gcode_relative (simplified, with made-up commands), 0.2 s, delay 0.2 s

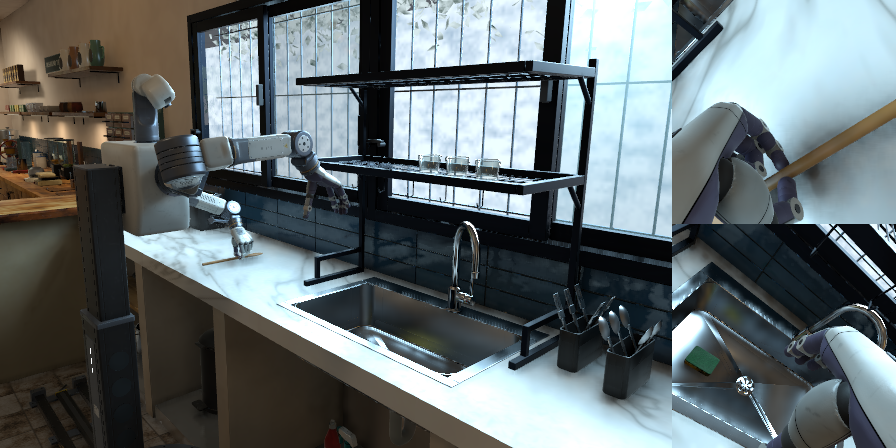R 340 -498 354, 0 0 -100, 100 0 0, 96, tips 15 -12 123, 21 106 124, 4 106 125, -13 107 122, -28 104 102. L 531 286 10, 0 1 -100, 6 100 1, 2, tips 18 -32 106, 19 -53 108, 7 -44 64, -10 -41 57, -21 -40 52. Base. Camera -598 -1632 630, 64 74 -21, 75 -66 0

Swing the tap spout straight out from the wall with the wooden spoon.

T2 G91 G1 X1.8 Y-35.5 Z20.9 A0.7 B-3.0 C3.5 S0.0
T2 M100 (ring) -0.8 -1.3 -1.0
